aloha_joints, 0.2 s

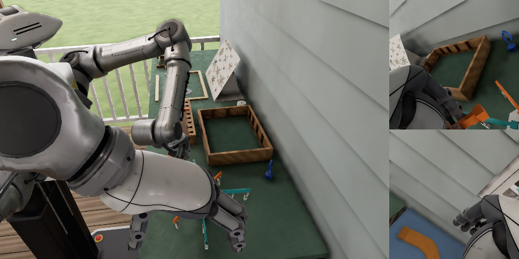R joints 5 97 44 113 99 -99 29, 443 -533 546, 0 0 -100, 100 0 0, 104, tips 9 -10 133, 25 112 135, 7 113 135, -11 113 131. L joints 109 17 -99 106 -96 97 -23, 449 -18 195, 4 6 -100, -67 -74 -8, 1, tips 17 -40 134, 26 -57 136, 7 -58 135, -11 -46 60. Torso joints 772. Base. Camera 451 -730 852, 6 80 -59, 99 -10 -4
[1.900, 0.291, -1.735, 1.856, -1.673, 1.698, -0.404, 0.01, 0.017, -0.040, 0.134, 0.026, -0.057, 0.136, 0.007, -0.058, 0.135, -0.011, -0.046, 0.060, 0.096, 1.688, 0.760, 1.966, 1.726, -1.726, 0.500, 1.00, 0.009, -0.010, 0.133, 0.025, 0.112, 0.135, 0.007, 0.113, 0.135, -0.011, 0.113, 0.131, 0.772, 0.000, 0.000, 0.000]

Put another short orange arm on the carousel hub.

[1.846, 0.203, -1.770, 1.790, -1.738, 1.661, -0.398, 0.00, 0.018, -0.055, 0.130, 0.024, -0.049, 0.133, 0.006, -0.052, 0.132, -0.011, -0.046, 0.060, 0.096, 1.690, 0.758, 1.968, 1.728, -1.723, 0.503, 1.00, 0.009, -0.010, 0.133, 0.025, 0.112, 0.135, 0.007, 0.113, 0.135, -0.011, 0.113, 0.131, 0.772, 0.000, 0.000, 0.000]
